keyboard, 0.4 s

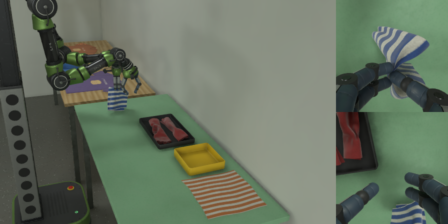R -192 787 1939, 0 100 0, -95 0 -32, 36, tips 0 -27 146, 12 26 147, -12 26 147. L -299 844 2137, 0 100 -2, -12 2 99, 0, tips 0 5 143, 12 -7 145, -12 -7 145. Base. Camera 1014, 1 43 90, 100 -3 0

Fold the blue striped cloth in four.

L> a10 r10 w8 i1 e14
